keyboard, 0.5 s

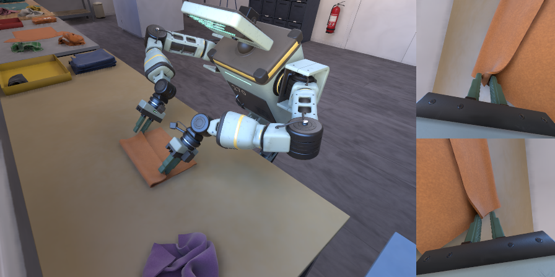R -292 591 815, -55 69 -47, -59 -72 -37, 20. L -149 592 585, -66 68 -32, 47 70 54, 20. Base. Camera 626, 0 61 79, 100 0 0

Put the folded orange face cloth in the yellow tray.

R> d17 r9 w11 z3 L> d16 r8 w13 z4
